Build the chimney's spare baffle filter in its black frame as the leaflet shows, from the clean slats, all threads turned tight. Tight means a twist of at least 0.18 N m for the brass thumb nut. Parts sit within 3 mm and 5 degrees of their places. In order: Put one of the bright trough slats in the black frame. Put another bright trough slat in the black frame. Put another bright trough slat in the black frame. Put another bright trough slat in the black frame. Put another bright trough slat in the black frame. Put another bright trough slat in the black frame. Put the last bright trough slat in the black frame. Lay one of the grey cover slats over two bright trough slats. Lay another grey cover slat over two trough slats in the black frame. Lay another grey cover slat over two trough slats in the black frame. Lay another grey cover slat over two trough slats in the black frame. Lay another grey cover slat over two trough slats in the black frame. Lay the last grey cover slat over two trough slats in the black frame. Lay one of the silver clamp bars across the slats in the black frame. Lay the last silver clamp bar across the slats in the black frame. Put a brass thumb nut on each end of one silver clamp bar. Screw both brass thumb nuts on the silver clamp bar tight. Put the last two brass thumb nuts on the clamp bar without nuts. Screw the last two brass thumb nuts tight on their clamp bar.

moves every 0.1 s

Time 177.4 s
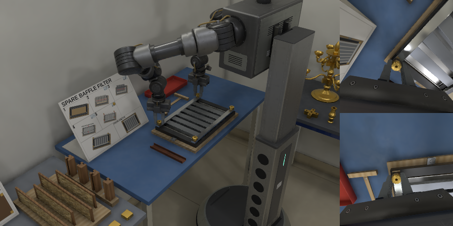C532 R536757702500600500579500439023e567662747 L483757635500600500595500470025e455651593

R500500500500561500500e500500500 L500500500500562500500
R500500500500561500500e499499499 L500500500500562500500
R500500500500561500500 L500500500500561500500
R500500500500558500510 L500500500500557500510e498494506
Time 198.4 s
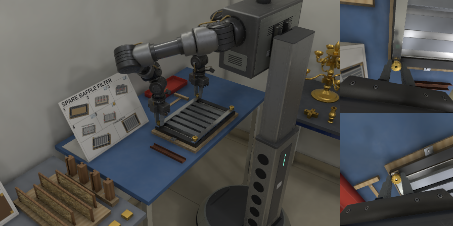C532 R536757702500600500566500424024e568663747 L483757635500600500567500426025e454650594

hold
hold
L499499500499514501500
L499499500499525501500
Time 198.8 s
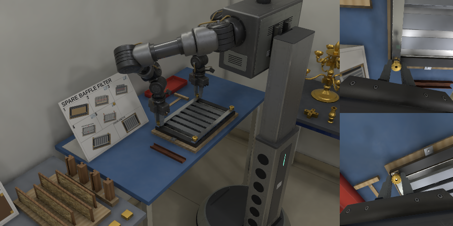C532 R536757702500600500565500424024e568663747 L483757635500600500562500421025e454650595

L500499500500522500500
L500499500500510500500
L500499500500503500500
hold
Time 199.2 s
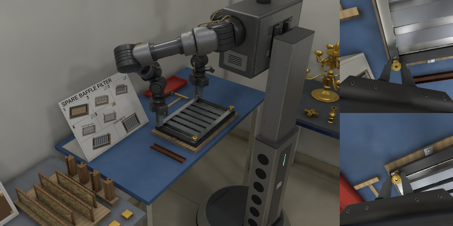C532 R536757702500600500565500424024e568663747 L483757635500600500546500411025e454650595

hold
L500499500500514500500
L500499500500525500500
L501499500500522500500
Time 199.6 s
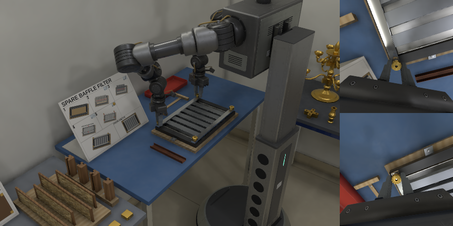C532 R536757702500600500565500424024e568663747 L483757635500600500530500405025e454649595

hold
L501500500
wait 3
L501500500500500500510
L501500500500499500506
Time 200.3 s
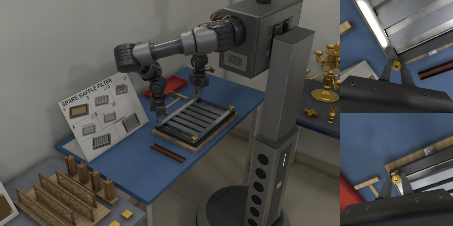C532 R536757702500600500565500424024e568663747 L483757635500600500522500402024e454649595

hold
hold
L500499501500500500500
hold
hold
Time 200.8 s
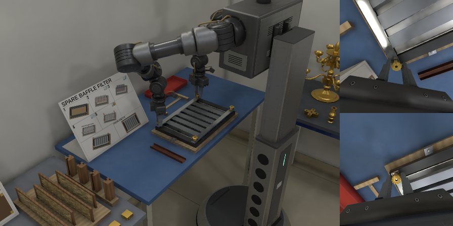C532 R536757702500600500565500424024e568663747 L483757635500600500522500402030e454649595

L500500500
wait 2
L500500500500478500500e500500500
L500500500500456500500
L500500500500444500500
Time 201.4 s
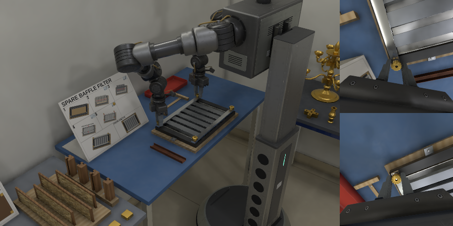C532 R536757702500600500565500424024e568663747 L483757635500600500548500412030e454650595

L500500500500443500500
L500500500500443500500e501503497
L501499500500443500500
L501499500500444500500
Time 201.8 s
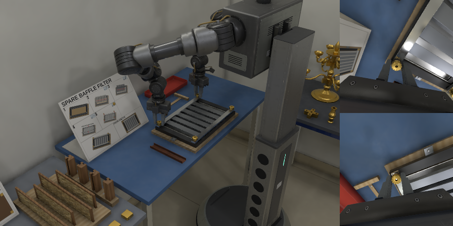C532 R536757702500600500565500424024e568663747 L483757635500600500593500462030e455651593

L501500500500446500500
L500500500500464500500
L500500500500485500500
hold
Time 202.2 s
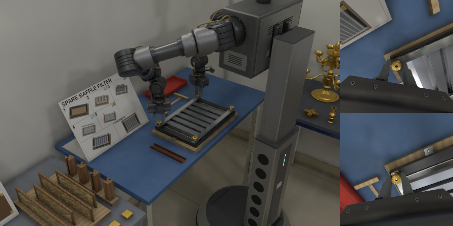C532 R536757702500600500565500424024e568663747 L483757635500600500597500522030e455653592

L500500501500500501470
hold
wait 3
L500500500500500500500
hold
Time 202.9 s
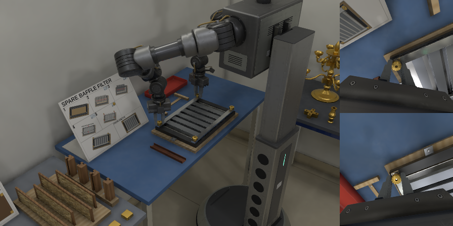C532 R536757702500600500565500424024e568663747 L483757635500600500598500522024e455653592

hold
L500500500500516500500e499497503
L500500500500530500500
L500500500500526500500
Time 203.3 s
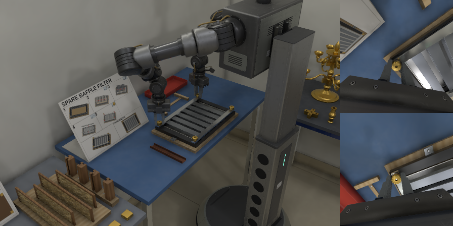C532 R536757702500600500565500424024e568663747 L483757635500600500600500499024e455652593

L500500500500513500500
hold
hold
R501500500500500500510 L500500500500502500510
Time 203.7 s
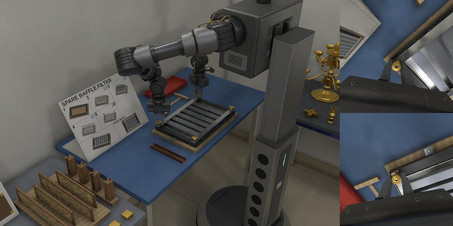C532 R536757702500600500565500424024e568663747 L483757635500600500600500494023e455652593

R501500500500500500509
hold
hold
R500497500 L501497500
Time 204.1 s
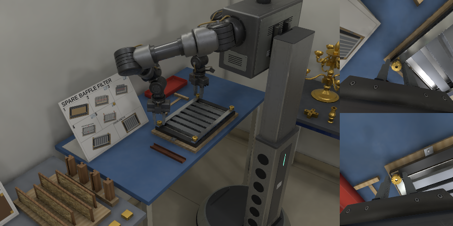C532 R536757702500600500565500424033e568664747 L483757635500600500600500493034e455652593

R500488500e494485501 L500488500
R498477501500500500526e490473502 L498477501500500500527
R490469506e490467504 L491469507
R481466513 L482466513
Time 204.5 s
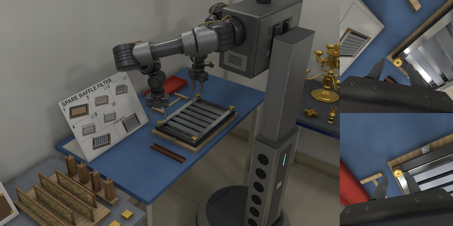C532 R534748703500600500565500424053e566655748 L481748636500600501600500492061e454647592

R471467521 L471468521
R465471525 L465471525
R469479522 L469478522
R477485516 L477485516
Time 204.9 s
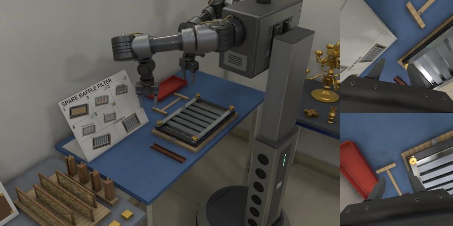C532 R522738712500600499565499424059e564645749 L468737645500600500600500492061e452639594

R488492508 L488493508e499491508
Le499493504
hold
hold
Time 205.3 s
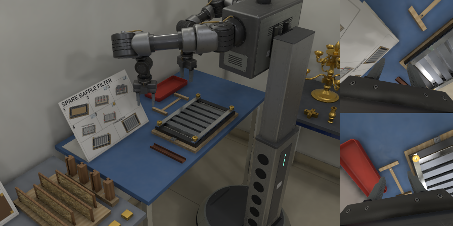C532 R520736713500600500565500424059e563644749 L466736646500600500600500492061e452636596

L500499500
hold
hold
hold
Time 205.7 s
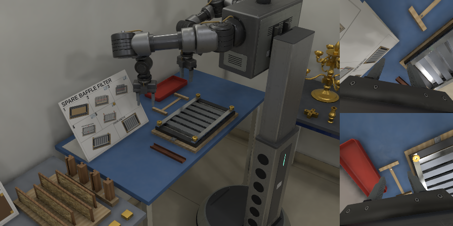C532 R520736713500600500565500424059e563644749 L466736646500600500600500492061e452636596

hold
hold
hold
hold
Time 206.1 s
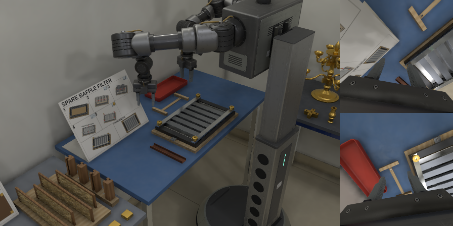C532 R520736713500600500565500424059e563644749 L466736646500600500600500492061e452636596

hold
hold
hold
hold
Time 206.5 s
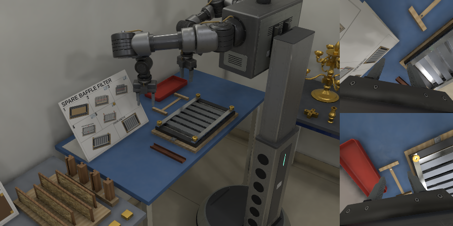C532 R520736713500600500565500424059e563644749 L466736646500600500600500492061e452636596

done
